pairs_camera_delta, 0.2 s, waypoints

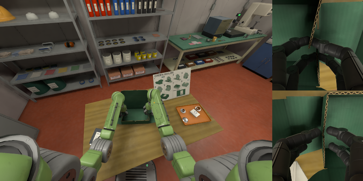R 121 193 809, 0 65 76, -100 4 -3, 10, tips 18 -2 139, 18 24 145, -18 30 146, -18 -30 147. L -125 212 823, 0 64 77, -100 1 -1, 0, tips 18 -6 138, 18 -19 143, -18 -5 146, -18 6 145. Base. Camera 813, 0 -65 -76

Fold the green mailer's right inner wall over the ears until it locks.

R: position x=+12 y=-28 z=-37 rotation rx=-0.4 ry=-0.7 rz=+0.6 grip=+39 thumb thumb_x=+1 thumb_y=-28 thumb_z=+6 index index_x=+0 index_y=+12 index_z=+1 middle middle_x=+0 middle_y=+10 middle_z=+0 ring ring_x=+0 ring_y=-9 ring_z=+0 | L: position x=-1 y=+6 z=+4 rotation rx=-1.3 ry=-0.3 rz=-0.1 grip=+1 thumb thumb_x=+0 thumb_y=-18 thumb_z=-15 index index_x=+0 index_y=+21 index_z=-9 middle middle_x=+0 middle_y=+45 middle_z=-37 ring ring_x=+0 ring_y=-44 ring_z=-36 | base forward=+0 left=+0 turn_left=+0.0
